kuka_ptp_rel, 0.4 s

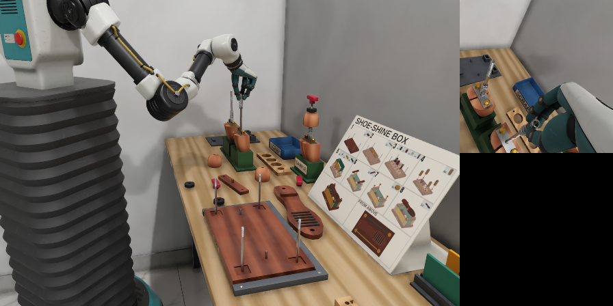R joints 15 33 108 26 -82 24, 507 -384 279, 6 8 -99, 97 -23 4, 5, tips 15 36 124, 25 56 125, 6 56 125, -10 43 56, -22 42 51. Torso joints 453. Base. Camera -699 -1090 536, 80 50 -33, 53 -85 -1

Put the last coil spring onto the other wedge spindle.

PTP_REL {A1 -3.37, A2 0.68, A3 1.90, A4 -1.55, A5 4.63, A6 1.37}
GRIP(0.0)
